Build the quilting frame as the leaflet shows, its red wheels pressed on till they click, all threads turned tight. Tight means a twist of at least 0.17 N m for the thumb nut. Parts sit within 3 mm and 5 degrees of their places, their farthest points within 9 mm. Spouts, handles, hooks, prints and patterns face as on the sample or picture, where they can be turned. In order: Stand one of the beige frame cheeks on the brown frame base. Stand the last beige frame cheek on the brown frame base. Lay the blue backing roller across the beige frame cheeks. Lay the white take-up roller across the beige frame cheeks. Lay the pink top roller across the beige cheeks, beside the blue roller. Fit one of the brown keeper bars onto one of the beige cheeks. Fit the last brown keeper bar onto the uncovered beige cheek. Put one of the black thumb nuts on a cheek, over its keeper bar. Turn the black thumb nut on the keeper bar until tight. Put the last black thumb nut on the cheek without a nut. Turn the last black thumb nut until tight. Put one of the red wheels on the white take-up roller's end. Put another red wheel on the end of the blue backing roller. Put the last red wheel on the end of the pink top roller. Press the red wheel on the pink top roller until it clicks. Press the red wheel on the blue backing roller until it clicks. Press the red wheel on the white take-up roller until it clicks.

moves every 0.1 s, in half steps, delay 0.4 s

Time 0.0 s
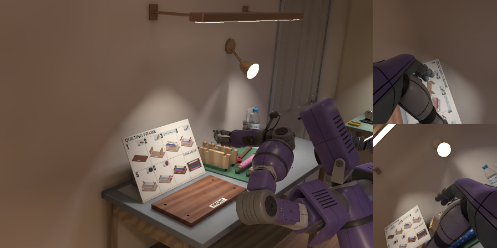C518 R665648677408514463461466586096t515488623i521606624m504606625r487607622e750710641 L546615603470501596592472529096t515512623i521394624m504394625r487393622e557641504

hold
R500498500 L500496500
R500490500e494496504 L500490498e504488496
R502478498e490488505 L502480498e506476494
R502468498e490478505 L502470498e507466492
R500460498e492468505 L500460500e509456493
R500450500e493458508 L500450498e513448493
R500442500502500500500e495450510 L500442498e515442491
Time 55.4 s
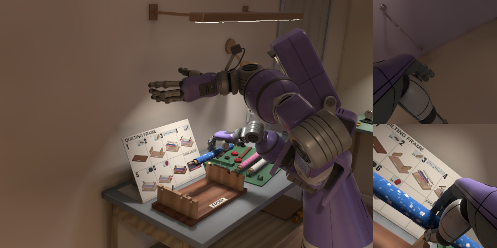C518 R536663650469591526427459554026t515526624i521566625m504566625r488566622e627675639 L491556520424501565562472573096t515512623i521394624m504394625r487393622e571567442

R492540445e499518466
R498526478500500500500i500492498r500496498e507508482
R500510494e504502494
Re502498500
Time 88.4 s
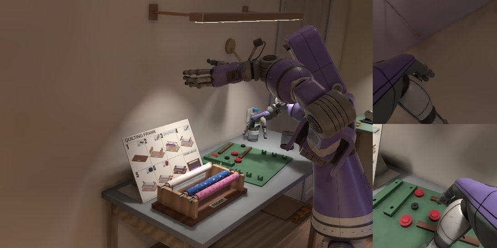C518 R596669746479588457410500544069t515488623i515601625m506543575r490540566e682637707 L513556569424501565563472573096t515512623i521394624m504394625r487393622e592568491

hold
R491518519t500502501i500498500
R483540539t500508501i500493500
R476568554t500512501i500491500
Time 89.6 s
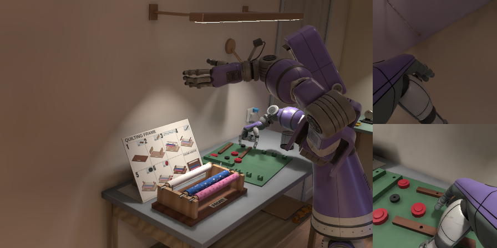C518 R589688758479588458411500545039t515507625i515580626m506543575r490540566e665644710 L513556569424501565563472573096t515512623i521394624m504394625r487393622e592568491

Rt500510500i499496500
Rt500501499i500495499
Rt500501500i500499500
R498512502t500501500i500499500
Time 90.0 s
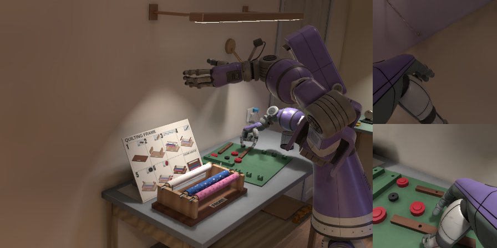C518 R589689758479588458411500545022t515519625i516570626m506543574r490540566e665644710 L513556569424501565563472573096t515512623i521394624m504394625r487393622e592568491

R494532502t500507499i500495499m500500499r500500499
R492544501t500503500i499500500m500501500r500500501
R496542502t500504499i500498499r500500501
R498528500t500500501i500503500m500500501
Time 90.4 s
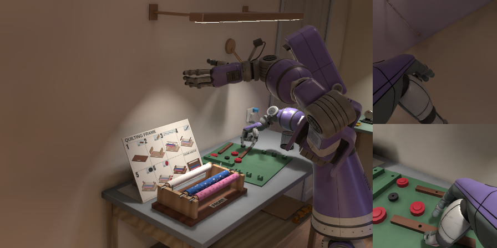C518 R589689759479588458411500545017t515523625i515567625m506543574r490540566e664644710 L513556569424500566563472573096t515512623i521394624m504394625r487393622e592568491

hold
R500502500
Rt500501500i500502501
R500502500t500506500i500497501
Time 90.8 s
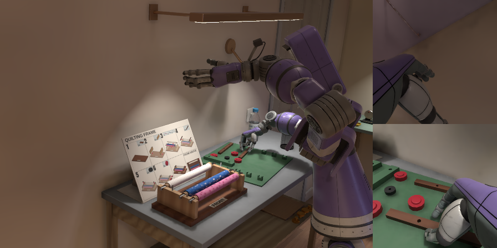C518 R588697759479588458411500545012t515528624i515565625m506544574r490540567e661647709 L513556569424501566563472573096t515512623i521394624m504394625r487393622e592568491

hold
Rt500507500i500494500
Rt499507499i500493499
Rt499507499i500493499
Rt499506498m500500499r500500499
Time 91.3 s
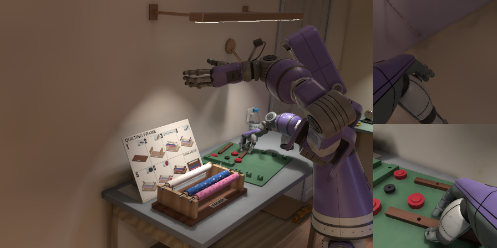C518 R588697759479588458411500545010t516530625i516566626m506543575r490540567e660647709 L513556569424500566563472573096t515512623i521394624m504394625r487393622e592568491

Rt500511496i502490497m500500497r500500497
Rt501516494i503485494
R500490500t500514495i502487495m500500497r500500497
R500472500t500509497i501492497m500500497r500500497
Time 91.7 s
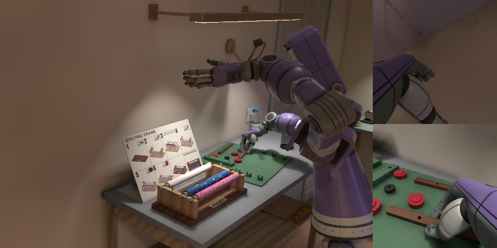C518 R588697759479588458411500545004t516533625i515562626m506543575r490540567e660647709 L513556569424501566563472573096t515512623i521394624m504394625r487393622e592568491

R500448500t500507498i501493498m500500497r500500497
R500430500i501493498m500500497r500500497
R500430500m500500497r500501497
R500442500m500500497
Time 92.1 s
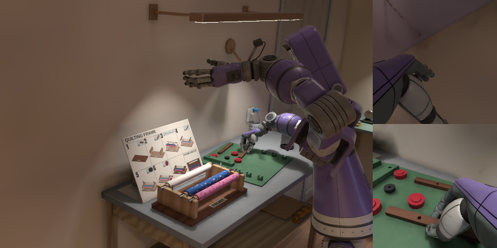C518 R588696759479588458411500545003t516534624i516561625m506544571r490540563e661647709 L513556569424501565563472573096t515512623i521394624m504394625r487393622e592568491

R500464500
hold
hold
hold
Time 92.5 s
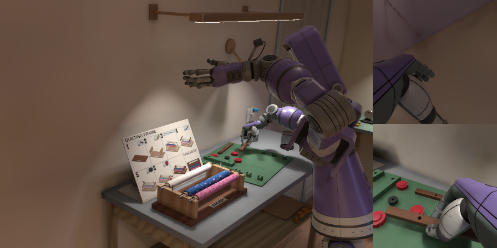C518 R588683759479588458411500545004t515534624i516562625m506544567r490541559e665641711 L513556569424500565563472573096t515512623i521394624m504394625r487393622e592568491

hold
B500501500
B500502499
B499504498
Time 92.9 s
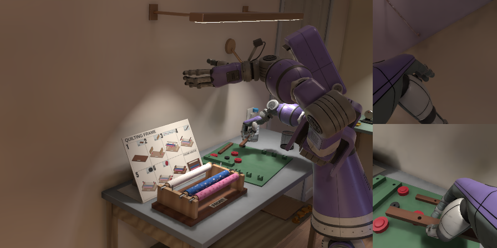C518 R588680759479588458411500545004t515534624i516562625m506544566r490541558e665641711 L513556569424501565563472573096t515512623i521394624m504394625r487393622e592568491

B498507497
B498510496
B498512495
B498513494
B497515493
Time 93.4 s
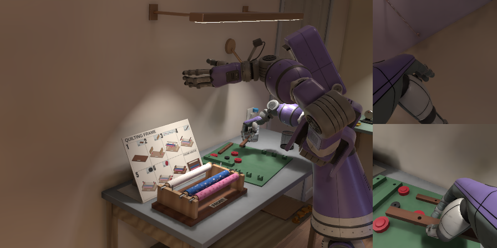C518 R589680758479588458411500545004t515534624i516562625m506544566r490541558e665641709 L512556568425501566563472572096t515512623i521394624m504394625r487393622e591568489

R500500500 B497518491
B496520490
B496522490
B496524490
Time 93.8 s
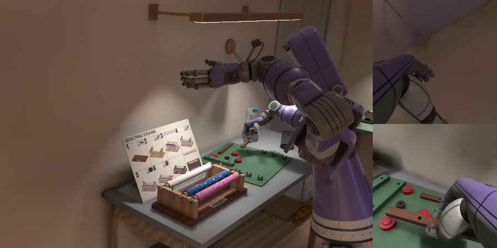C518 R590680753478588458412500547004t515534624i516562625m506544566r490541558e666641704 L510556565426501567564472571096t515512623i521394624m504394625r487393622e588568485

Rt502508498r500501500 B496525488
B495527487
B494529486
B494531486
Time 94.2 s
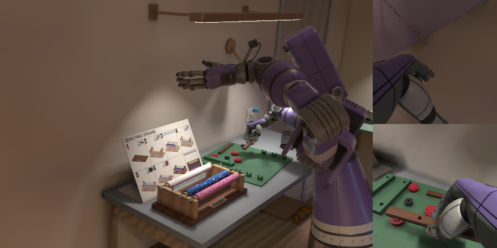C518 R592680745477588459413500549004t515534624i516562625m506544566r490541558e666641694 L507556559428501569566472570096t515512623i521394624m504394625r487393622e583568478

B494532485
B494534485
B494535484
B494537483
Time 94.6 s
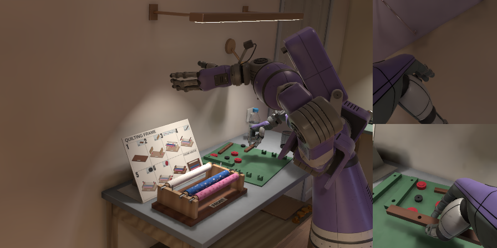C518 R595680736475588460415500553004t516534625i516562625m506544566r490542558e667641681 L503556553430500572569472567096t515512623i521394624m504394625r487393622e575568468

B494538482
B493539482
R500500500500500498500 B493540482
B493540482
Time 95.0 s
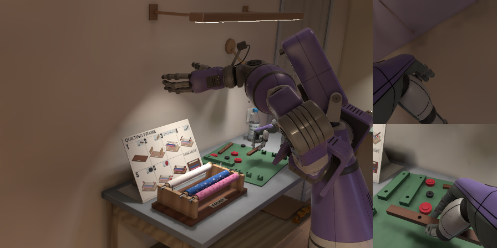C518 R598680724473588461418500557004t516534625i516562625m506544566r490542558e667641666 L497556545434501575572472564096t515512623i521394624m504394625r487393622e566568457

B493542481
B493543480
B492543480
B492543480
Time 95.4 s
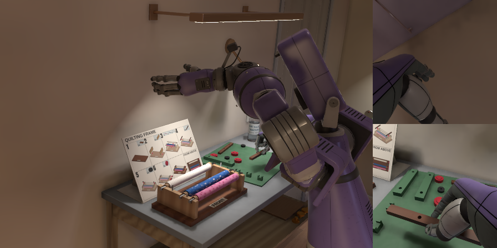C518 R600680710472588463421500561004t516534625i516562625m506544566r490542558e666641649 L491556537438501578575472560096t515512623i521394624m504394625r487393622e554568445

B492543480
R500500500 B493543480
Rt500507498 B493543480
B493543480
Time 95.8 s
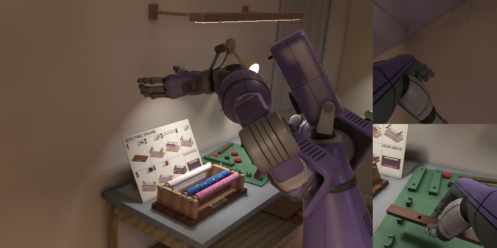C518 R602680694470588464424500565004t516534625i516562625m506544566r490542558e665641630 L483556528442501582578472556096t515512623i521394624m504394625r487393622e541568433

B493543480
B492543480
B492542481
B492542481
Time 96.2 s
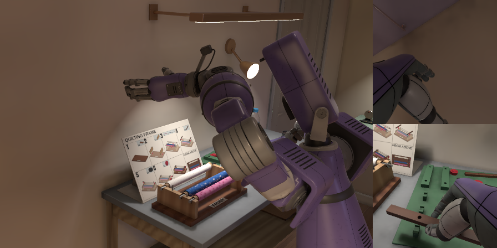C518 R602680679468588466428500569004t516534624i516561625m506544566r490542558e662641611 L474556520447501585581472551096t515512623i521394624m504394625r487393622e527568422

B493541481
B493541481
B494540482
B494538483
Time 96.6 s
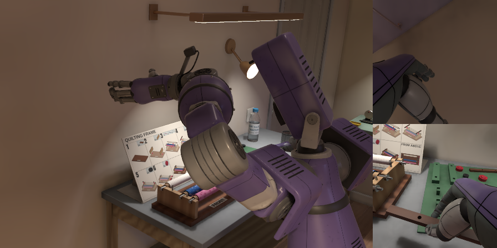C518 R602680664466588468432500573004t516534624i516561625m506544566r490542558e658641593 L466556512452500588584472546096t515512623i521394624m504394625r487393622e513568411

B494536483
B493535483
B494534484
B494532485
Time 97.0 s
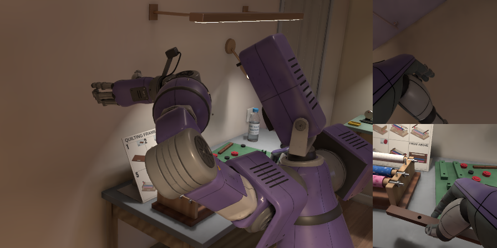C518 R601680649464589470436500577004t516534624i516561625m506544566r490542558e653641576 L457556505457500590586472542096t515512623i521394624m504394625r487393622e499568402

B494531486
B495529487
B495528487
B495526488
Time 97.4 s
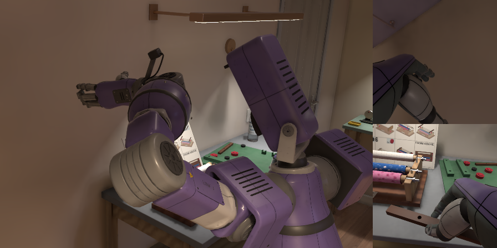C518 R600680637463588472440500580004t516534624i516561625m506544566r490542558e648641561 L449556499461500592588472538096t515512623i521394624m504394625r487393622e486568395

B496524489
B496523490
B496520491
B497518492
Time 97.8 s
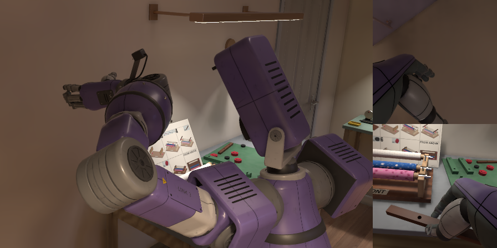C518 R599680627462588473443500582004t516534624i516561625m506544566r490542558e644641549 L443556495464501593590472534096t515512623i521394624m504394625r487393622e476568389

B497516492
B498514493
B498512494
B498510496
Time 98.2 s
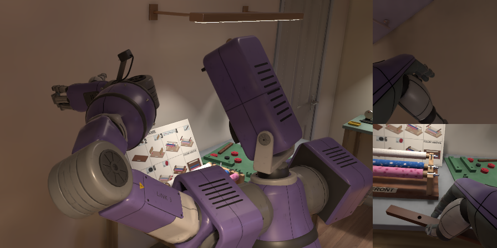C518 R597680620461588474445500583004t516534624i516561625m506544566r490542558e641641541 L438556492467500594591472532096t515512623i521394624m504394625r487393622e468568385

B498507497
B499505498
hold
hold
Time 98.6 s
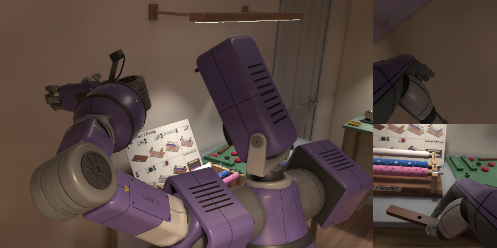C518 R596680616461589475446500584004t516534624i516561625m506544566r490542558e638641536 L434556491468501595591472530096t515512623i521394624m504394625r487393622e463568383

hold
hold
hold
hold
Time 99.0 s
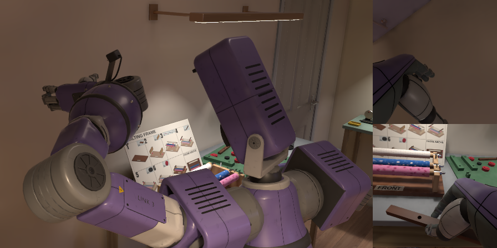C518 R596680614461589475446500584004t516534624i516561625m506544566r490542558e638641534 L434556490469501595591472530096t515512623i521394624m504394625r487393622e462568382

hold
hold
R472480494500514500500
R441462488500528500500
R403456479500540500500t500508498i501492498m500501499
